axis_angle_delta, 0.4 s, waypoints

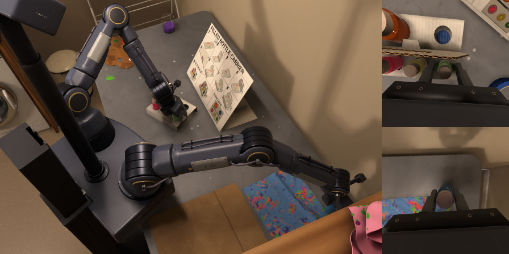R 510 -660 65, 25 -8 -97, -34 -94 -1, 36. L 413 70 67, 26 3 -97, 11 -99 0, 46. Base. Camera -164 -715 1250, 39 46 -80, 70 -71 -8

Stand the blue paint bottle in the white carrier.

right position: 0.0 0.3 2.5; rotation: 0.17 -0.94 -0.31 0.1; gripper: 3.3
left position: 0.0 0.1 2.4; rotation: -0.93 -0.36 -0.10 0.1
base: 0.0 0.0 0.0
